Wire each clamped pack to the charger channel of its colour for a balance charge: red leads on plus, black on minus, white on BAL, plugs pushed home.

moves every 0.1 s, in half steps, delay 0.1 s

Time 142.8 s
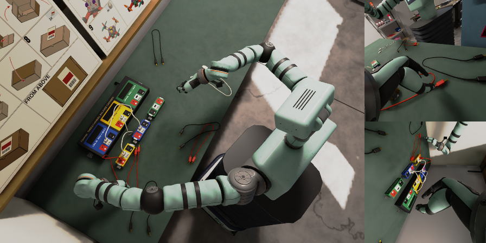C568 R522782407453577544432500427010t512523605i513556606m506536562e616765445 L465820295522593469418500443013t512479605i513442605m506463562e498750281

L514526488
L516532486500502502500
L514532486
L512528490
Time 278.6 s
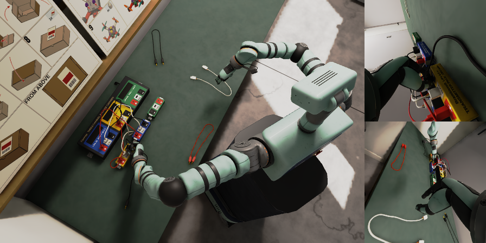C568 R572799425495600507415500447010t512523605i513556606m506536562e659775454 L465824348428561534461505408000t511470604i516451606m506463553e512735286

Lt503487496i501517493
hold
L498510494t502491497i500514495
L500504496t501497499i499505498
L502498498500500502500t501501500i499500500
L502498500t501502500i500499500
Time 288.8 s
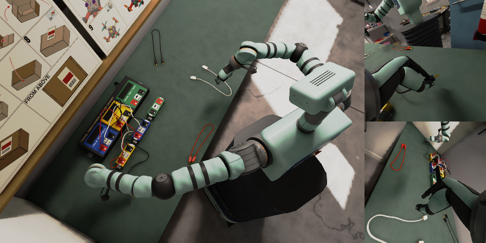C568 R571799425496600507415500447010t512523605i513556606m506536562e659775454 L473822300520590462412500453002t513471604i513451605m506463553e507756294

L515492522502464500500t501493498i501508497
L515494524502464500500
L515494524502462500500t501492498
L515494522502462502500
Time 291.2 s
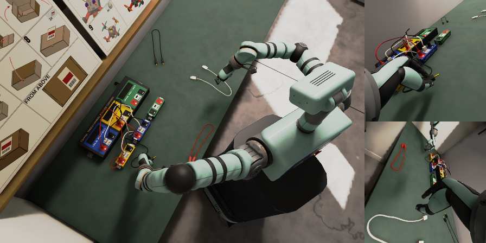C568 R571799425496600507415500447010t512523605i513556606m506536562e659775454 L491822335530592524562500421002t514471604i513452605m506462552e517716293

L514500518502462500500t501488496i502511496
L514502516500462500500t501490497i502510497
L512502512498466500500t501493498i501507498
L510504510500472500500
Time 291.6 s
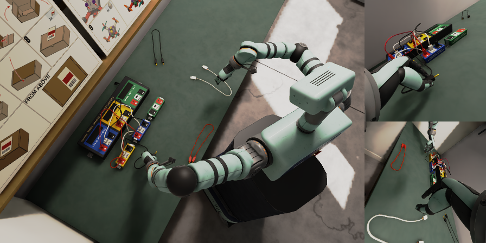C568 R571799425496600507415500447010t512523605i513556606m506536562e659775454 L493823339521592532583500444002t513471604i514451606m506462552e519715291

L508508508500480502500i501508497
L506512506500488502500
L502508502500494500500m500500501
hold
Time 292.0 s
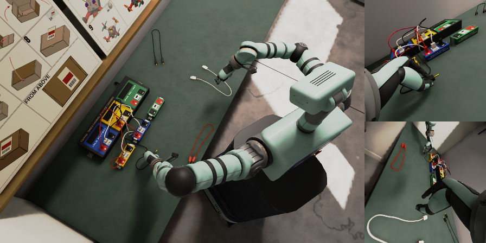C568 R571799425496600507415500447010t512523605i513556606m506536562e659775454 L494826341517593534588500453002t514471604i513451605m506462552e517718291

hold
hold
L504508500t501495498i501505498
L502522500t500496499i500504499m500501501
L502522498t500497499m500501502
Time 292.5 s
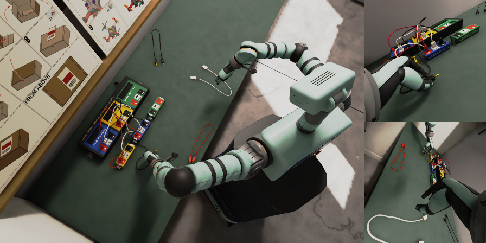C568 R571799425495600507415500447010t512523605i513556606m506536562e659775454 L494828341517593534588500453002t514471604i513451605m506462553e516721290

L502516498502500500500m499501503
L500510496514500494500
L500504496524500487500m500500502
L500500496530500485500i500503499
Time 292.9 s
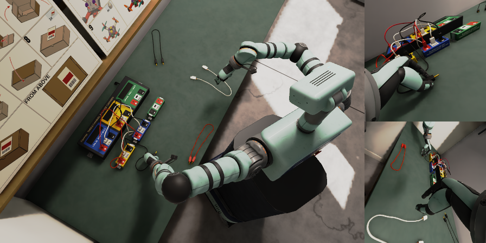C568 R571799425496600507415500447010t512523605i513556606m506536562e659775454 L494831341521589540588501453002t513472604i513451606m505463556e515726286

L500500494532500485500t500497499m500500501
L500502494530500483500m500500501
L500502496530500483500m500500502
L502502496530500485500t500498500
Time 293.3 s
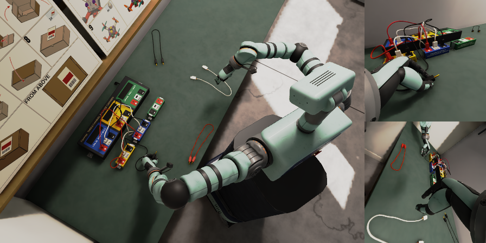C568 R571799425495600507415500447010t512523605i513556606m506536562e659775454 L493832340531574560588500453003t513472604i513451606m505463557e514734283

L502502496530500485500i500502500
L502502496532500483500
L502502496530500485500i500502499m500500501
L502500498518500490500
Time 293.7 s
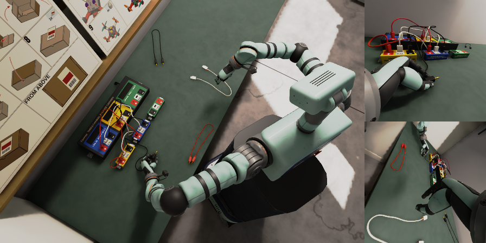C568 R571799425495600507415500447010t512523605i513556606m506536562e659775454 L494832340540553575588500453003t513472605i513450606m506463559e515744278

hold
hold
Lt500496499i500504499
Lt500492498i501507498m500500498
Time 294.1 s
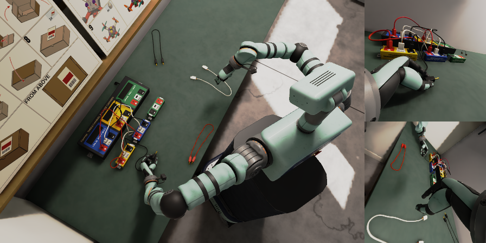C568 R571799425495600507415500447010t512523605i513556606m506536562e659775454 L494832340541548578588500453003t513472605i513450605m506463559e515746278

Li501508498m500500497
Lt500491498
Lm500500497
hold
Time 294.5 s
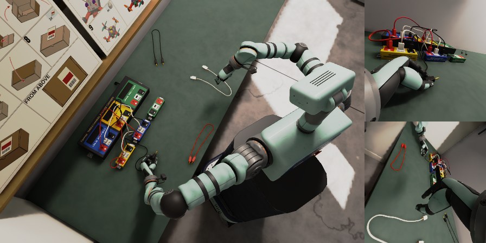C568 R571799425496600507415500447010t512523605i513556606m506536562e659775454 L494832340541548578588500453002t513471605i513451606m506463557e515746278

R500498502 Lt501492497m500500498
R492496518
R479496538 Lm500499498
R469498551
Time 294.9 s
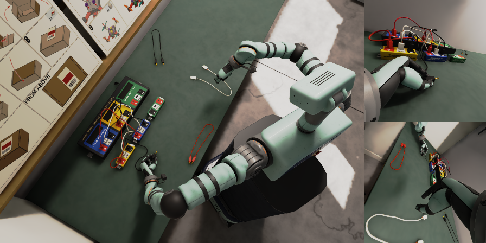C568 R569799428496600507415500447010t512523605i513556606m506536562e658774454 L494832340541548578588500453002t513471604i513451606m506463555e515746278

R463496557
R467496553
R471496545502500502500
R477496537
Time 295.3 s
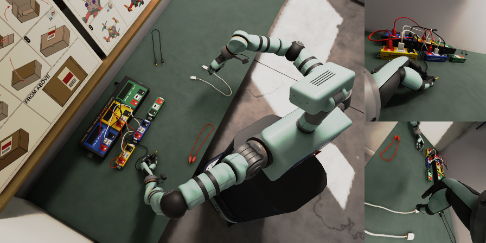C568 R561799440496600507415500447010t512523605i513556606m506536562e652771453 L493832340541548578588500453002t513471604i513451606m506462553e515746278

R485496528
R494496516
hold
hold
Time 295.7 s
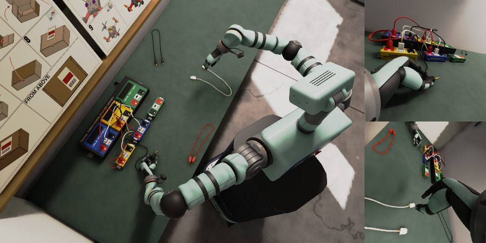C568 R558799446495600507415500447010t512523605i513556606m506536562e649769452 L494832340541548578588500453002t513471604i513451606m506462553e515746278

hold
L504476500
L502452500500500502500
L502432504500502508500i501509497
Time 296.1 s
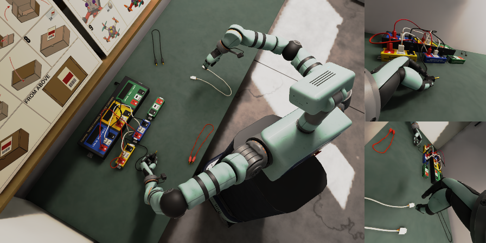C568 R557799446495600508415500447010t512523605i513556606m506536562e649769452 L493828340540548578588501453002t513471604i513451606m506462553e514740280

L502420508502502516500t500490497i502511496
L498422512503504524500t500488496i502513495
L494430516503506532500t501486495i503514494
R502498498 L492444518503506536500t502484494i503515494
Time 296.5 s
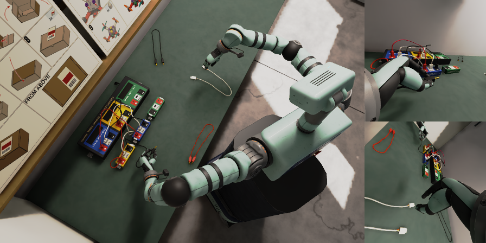C568 R558799446495600507415500447010t512523605i513556606m506536562e649769452 L492812343533555577586517451002t513471604i513452605m506462553e516725287

L492454520501506538500t502483493i503517493
L489464524501508536500t501485495i501514495
L487470526499508536500t501491497i500509497m500500499
L485474528497508536500t501493498i500508497
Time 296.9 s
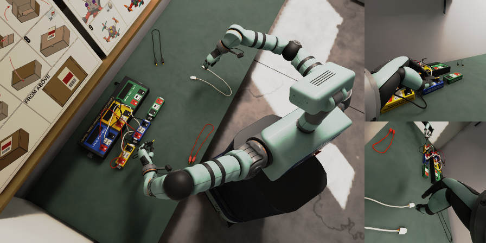C568 R558799446495600507415500447010t512523605i513556606m506536562e649769452 L489805347523561576576537447001t513470604i514451606m506462553e517721289

L487476530497510536500
L485480530497510536500
L485484530495510536500
L485484530495510534500
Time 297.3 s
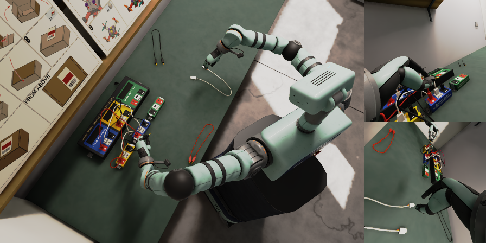C568 R558799446495600507415500447010t512523605i513556606m506536562e649769452 L484801355508569572557556440002t513471604i513451605m506462552e517720289

L483486532493510534500
L483488532491510534500
L483490532491510534500
L481490534489512534500
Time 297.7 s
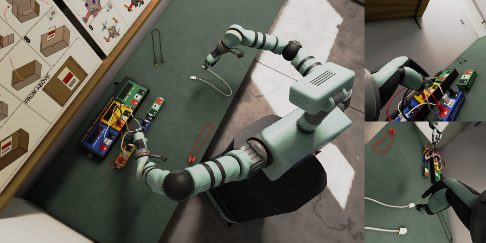C568 R558799446495600507415500447010t512523605i513556606m506536562e649769452 L479799362495574567536564432002t513471604i513451605m506462552e516722288

L483492534487512534500t501491497
L483492534487512532500t501492498
L483492534487512532500
L483496532485512532500t501491497i501509497
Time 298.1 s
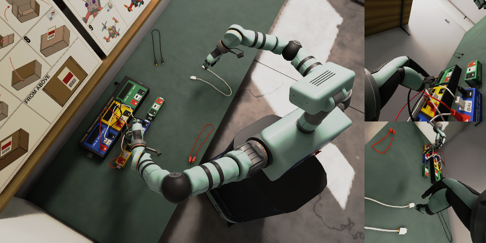C568 R558799446495600508415500447010t512523605i513556606m506536562e649769452 L474798370482577561512563423002t513471604i513451605m506462552e515726287

L483496532483514532500t501492498i501508498
L483496532483514530500t501491497i501508497
L483498532483514530500t501490496i502511496
L485500532481514530500t501488496i502512496
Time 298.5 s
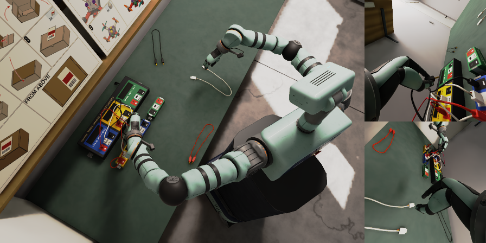C568 R558799446495600508415500447010t512523605i513556606m506536562e649769452 L469799377470579553489553416002t514471604i513451605m506462552e513733286

L485500532479512528500t501486495i502514495
L485500530479512528500t502485494i503515494
L487502528479514528500t502483494i503517493
L489506528477514527500
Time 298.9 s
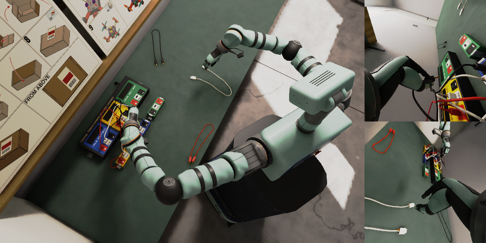C568 R558799446495600508415500447010t512523605i513556606m506536562e649769452 L465800384458579544471535411001t514470604i514451606m506462552e510739289

L489508526475512525500
L489510524475512525500
L491514522475514523500
L492518516478512519500
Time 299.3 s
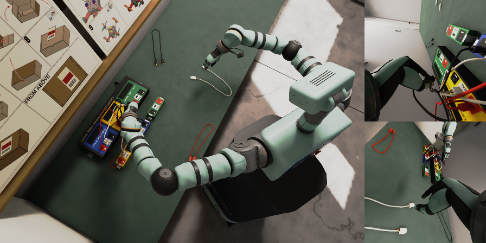C568 R558799446495600508415500447010t512523605i513556606m506536562e649769452 L462803389449578536459514410001t514470604i513451605m506462552e507740295

L496522512482510516500
L498528506488504512500t501486495i503514494
L500532502t500491497i502509497
L502520500500500500500t500493498i501508498
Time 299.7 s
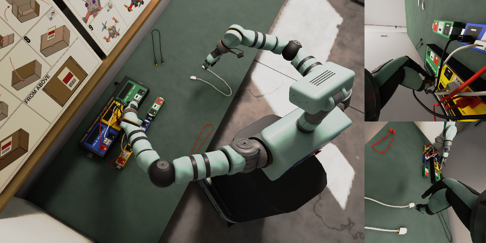C568 R558799446495600508415500447010t512523605i513556606m506536562e649769452 L460811391442576529454499411001t514470604i515451606m506462552e505741302

L502506500
Li500509497
hold
hold
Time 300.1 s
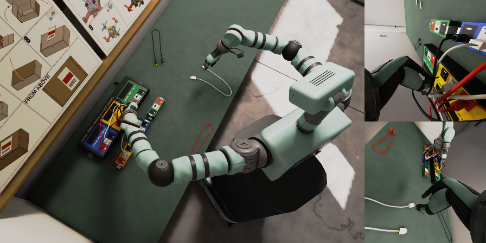C568 R558799446495600508415500447010t512523605i513556606m506536562e649769452 L460812391443576530453500412002t514471604i513451606m506462552e504742302

L506504500504500506500
L506512500508500510500
L504512498506500508500
L504508498
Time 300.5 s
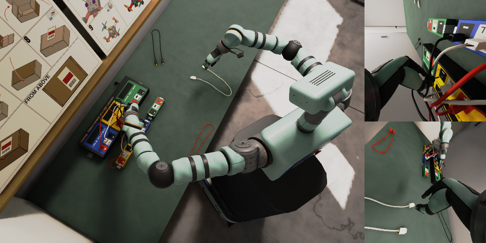C568 R558799446495600507415500447010t512523605i513556606m506536562e649769452 L460814391439572532453500411002t514471604i513451606m506462552e504745301

L504504500i502510497
L504504500
L502504500
L502502498
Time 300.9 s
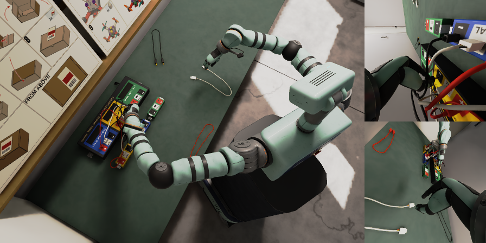C568 R558799446495600507415500447010t512523605i513556606m506536562e649769452 L460816391439572533453501412002t514471604i514452606m506462552e504747301

hold
hold
L502498500
hold
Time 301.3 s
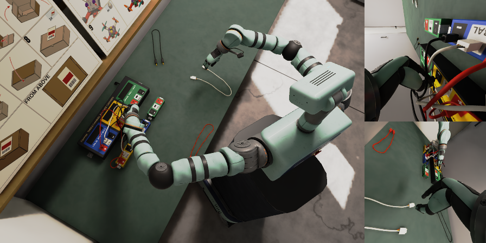C568 R558799446495600507415500447010t512523605i513556606m506536562e649769452 L460816391439572533453501412002t513471604i514451606m506462552e504747301

hold
L502498498502500498500t500491497i501510496
L502498496504500496500t500489497i501512496
L500502496506498496500t500491498i501510497
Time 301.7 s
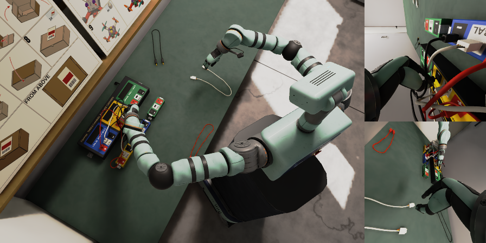C568 R558799446495600507415500447010t512523605i513556606m506536562e649769452 L460817391440573533453502411002t513471604i513452606m506462552e504747301

L500508496506496498500t501492498i502509497
L500510496504496498500t501490497i502511496m500500501
L500510496504494498500t501489496i502513495
L500512498504494498500t501487496i502514495
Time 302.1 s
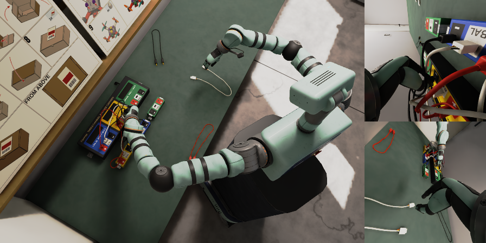C568 R558799446495600508415500447010t512523605i513556606m506536562e649769452 L460818391440573534456506410002t512471605i513451606m506462553e505751299

L500514498504494496500t502486495i503516494
L498514496504494496500t503485495i503517493
L496512496504494498500i503518493
L496512496
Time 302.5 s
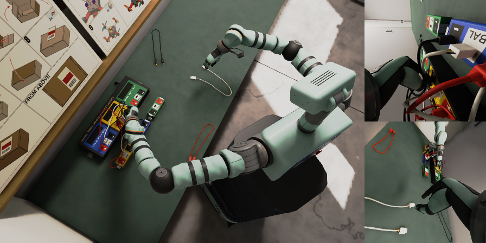C568 R558799446495600507415500447010t512523605i513556606m506536562e649769452 L460820390440573534461511409000t510469604i513450606m506462553e505755298

hold
hold
L500504498
L504500498500500502500t503491497i502514495m500500501
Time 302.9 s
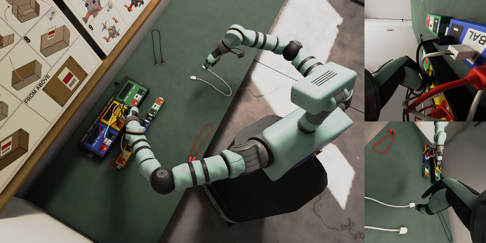C568 R558799446495600507415500447010t512523605i513556606m506536562e649769452 L460820390440572534461511409000t510468604i513450606m506462553e505755298

L502500498t503500499i501504498m500500504
L504498498t503506500i500497499m500501505
L508492494t503506501i500496499m499501507
L514482492t502506501
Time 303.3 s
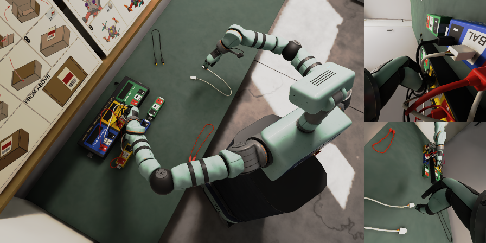C568 R557799446495600507415500447010t512523605i513556606m506536562e649769452 L460820390440572534461511409004t512472604i513448605m506463557e505754297

L520470490t501504501i500498500m500501503
L524462487m500500502
L526454487i499500500
L524452487t500499500i500501500
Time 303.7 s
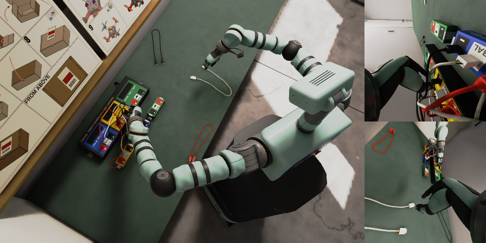C568 R558799445495600508415500447010t512523605i513556606m506536562e649769452 L465812388440572534461511408010t513477605i513446605m505463562e507745294

L516468490
hold
hold
hold
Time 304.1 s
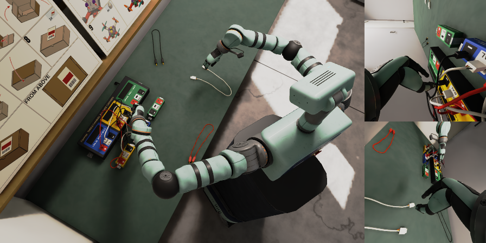C568 R558799446495600507415500447010t512523605i513556606m506536562e649769452 L467809387440572534461511409008t513476605i513446605m505463562e508741293

L518494512498496500500
L533488523498492500500
L541484525498488500500
L559484537496484498500
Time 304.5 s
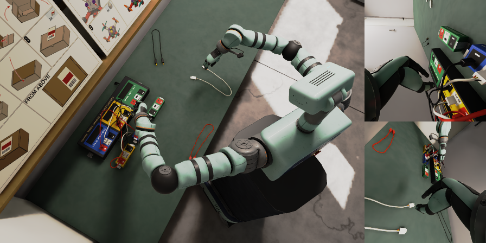C568 R558799446495600507415500447010t512523605i513556606m506536562e649769452 L472807391438572530466510406008t513476605i513446605m505463562e507735298

L577482550492480498500
L585482554492476498500
L589480556492476496500
L589480558492476498500
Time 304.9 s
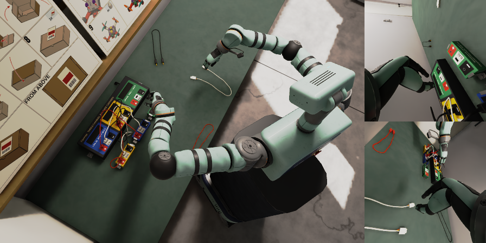C568 R558799446495600508415500447010t512523605i513556606m506536562e649769452 L487804401436575518481507402008t513476605i513446605m505463562e505733306

L585480556492476498500
L577480550494478498500
L565482542496482500500
L549486531496486500500
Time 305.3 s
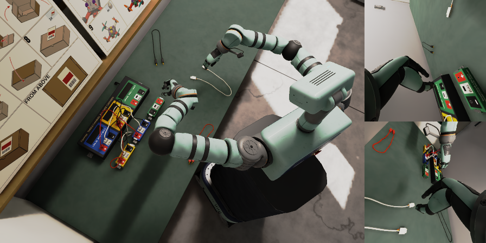C568 R558799446495600507415500447010t512523605i513556606m506536562e649769452 L505801412436576502498501400008t513476605i513446605m505463562e503732326

L537488523498490500500e511494556
L522494513
L508496502500498500500
hold
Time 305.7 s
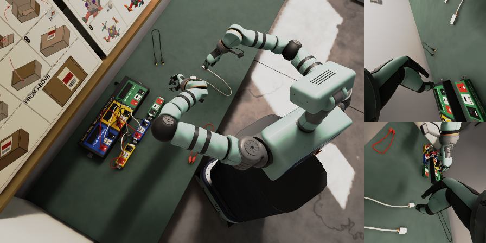C568 R558799446495600507415500447010t512523605i513556606m506536562e649769452 L511800416436577497504500400008t513476605i513446605m505463562e505731338

hold
hold
hold
L502496500 B500502505
B498509518
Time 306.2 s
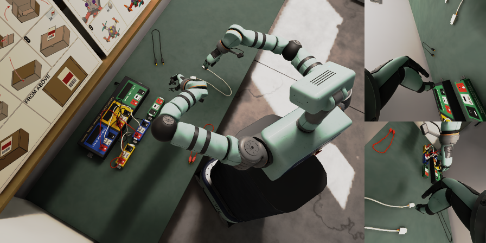C568 R557799445495600507415500447010t512523605i513556606m506536562e648769452 L511800416436577497504500400008t513476605i513446605m505463562e505731337

B495517536
B493524550
B493528557
B493528556
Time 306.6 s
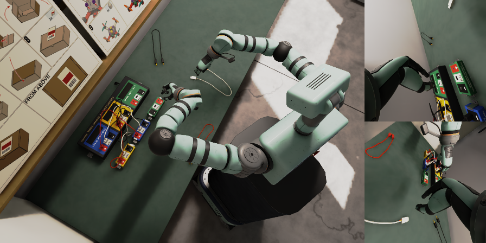C568 R540799429494600507422499437010t512523605i513556606m506536562e626769445 L497799395436576489516500401008t513476605i513446605m505463562e500731311

B494524549
B496517535
B498508517
hold
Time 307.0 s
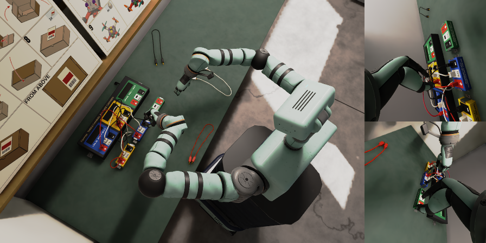C568 R522799407494600507431500427010t512523605i513556606m506536562e609769438 L484800368439577482529500404008t513476605i513446605m505463562e498731291

hold
hold
hold
hold
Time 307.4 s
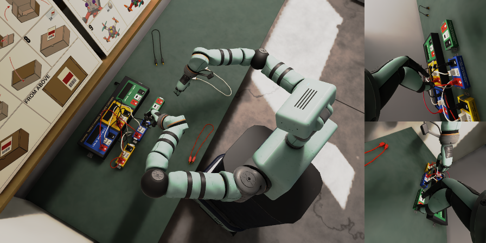C568 R523799409493600506431500427010t512523605i513556606m506536562e609769438 L485799369438576481529500404008t513476605i513446605m505463562e499731291

hold
hold
hold
hold
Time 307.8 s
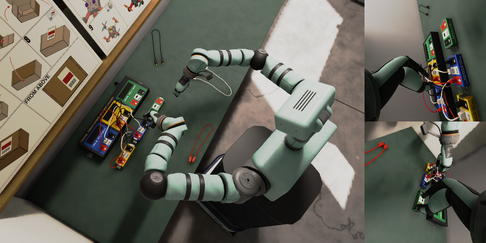C568 R522799408493600506431500427010t512523605i513556606m506536562e609769438 L484799368439577481529500404008t513476605i513446605m505463562e499731291

hold
R502496494498500502500
R498496486494498506500
R493498476486496512500e504516496
